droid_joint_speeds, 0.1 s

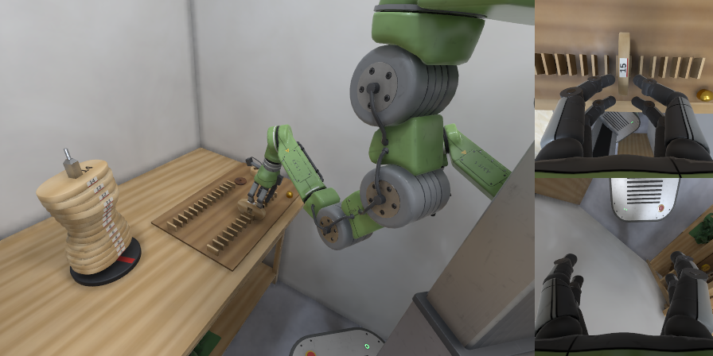R joints -17 -68 70 106 127 138 54, 261 -142 147, 0 0 -100, 0 100 0, 126, tips 18 -74 147, 18 74 147, -18 74 147, -18 -74 147. L joints 17 -24 43 93 38 -127 164, 418 333 103, 14 16 -98, 75 -66 0, 24, tips 18 20 147, 18 -20 147, -18 -20 147, -18 20 146. Torso joints 743. Base. Camera -273 480 637, 82 -20 -53, -19 -98 8

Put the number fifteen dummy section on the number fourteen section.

[0.00, 0.00, 0.00, 0.00, 0.00, 0.00, 0.00, 0.00, 0.000, 0.000, 0.000, 0.000, 0.000, 0.000, 0.000, 0.000, 0.000, 0.000, 0.000, 0.000, 0.01, -0.02, -0.04, 0.02, -0.04, 0.06, -0.04, 0.81, 0.000, 0.000, 0.000, 0.000, 0.000, 0.000, 0.000, 0.000, 0.000, 0.000, 0.000, 0.000, 0.000, 0.000, 0.000, 0.00]
